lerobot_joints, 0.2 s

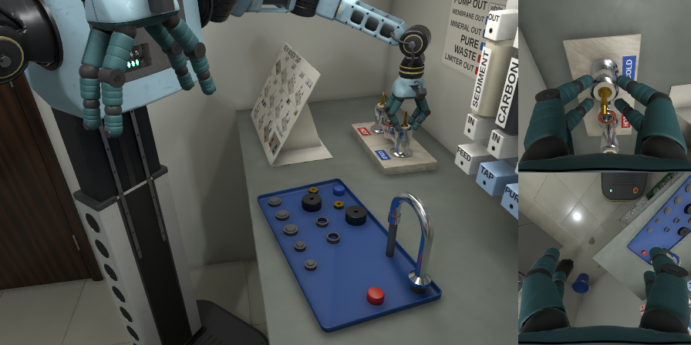R joints -22 134 47 119 -47 84 143, 366 -187 445, 0 0 -100, 0 100 0, 112, tips 19 -66 131, 19 66 131, -19 66 131, -19 -66 131. L joints 46 82 -68 74 -90 68 -151, 399 578 123, 0 0 -100, -78 -62 0, 28, tips 18 22 131, 19 -22 131, -19 -23 131, -19 22 131. Torso joints 827. Base. Camera 717 -435 586, -56 66 -51, 79 61 -7
{"right_j1.pos": -21.5, "right_j2.pos": 134.0, "right_j3.pos": 47.0, "right_j4.pos": 119.1, "right_j5.pos": -46.8, "right_j6.pos": 83.8, "right_j7.pos": 142.9, "right_grip.pos": 100, "right_thumb_x.pos": 18.6, "right_thumb_y.pos": -65.9, "right_thumb_z.pos": 131.2, "right_index_x.pos": 18.6, "right_index_y.pos": 65.7, "right_index_z.pos": 131.2, "right_middle_x.pos": -18.6, "right_middle_y.pos": 65.7, "right_middle_z.pos": 131.2, "right_ring_x.pos": -18.6, "right_ring_y.pos": -65.7, "right_ring_z.pos": 131.2, "left_j1.pos": 46.1, "left_j2.pos": 81.9, "left_j3.pos": -67.6, "left_j4.pos": 73.8, "left_j5.pos": -89.6, "left_j6.pos": 68.2, "left_j7.pos": -150.9, "left_grip.pos": 25, "left_thumb_x.pos": 18.5, "left_thumb_y.pos": 22.2, "left_thumb_z.pos": 131.0, "left_index_x.pos": 18.6, "left_index_y.pos": -22.4, "left_index_z.pos": 131.1, "left_middle_x.pos": -18.6, "left_middle_y.pos": -23.2, "left_middle_z.pos": 131.2, "left_ring_x.pos": -18.6, "left_ring_y.pos": 22.3, "left_ring_z.pos": 131.1, "t1.pos": 826.6, "forward.pos": 0.0, "left.pos": 0.0, "turn_left.pos": 0.0}

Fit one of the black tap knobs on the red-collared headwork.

{"right_j1.pos": -21.6, "right_j2.pos": 134.1, "right_j3.pos": 47.0, "right_j4.pos": 119.1, "right_j5.pos": -46.8, "right_j6.pos": 83.8, "right_j7.pos": 142.9, "right_grip.pos": 100, "right_thumb_x.pos": 18.6, "right_thumb_y.pos": -65.8, "right_thumb_z.pos": 131.2, "right_index_x.pos": 18.6, "right_index_y.pos": 65.7, "right_index_z.pos": 131.2, "right_middle_x.pos": -18.6, "right_middle_y.pos": 65.7, "right_middle_z.pos": 131.2, "right_ring_x.pos": -18.6, "right_ring_y.pos": -65.7, "right_ring_z.pos": 131.2, "left_j1.pos": 46.1, "left_j2.pos": 81.9, "left_j3.pos": -67.5, "left_j4.pos": 73.7, "left_j5.pos": -89.6, "left_j6.pos": 68.2, "left_j7.pos": -150.9, "left_grip.pos": 25, "left_thumb_x.pos": 18.4, "left_thumb_y.pos": 22.7, "left_thumb_z.pos": 131.5, "left_index_x.pos": 18.6, "left_index_y.pos": -21.7, "left_index_z.pos": 130.8, "left_middle_x.pos": -18.6, "left_middle_y.pos": -22.0, "left_middle_z.pos": 131.1, "left_ring_x.pos": -18.6, "left_ring_y.pos": 21.7, "left_ring_z.pos": 130.8, "t1.pos": 826.6, "forward.pos": 0.0, "left.pos": 0.0, "turn_left.pos": 0.0}
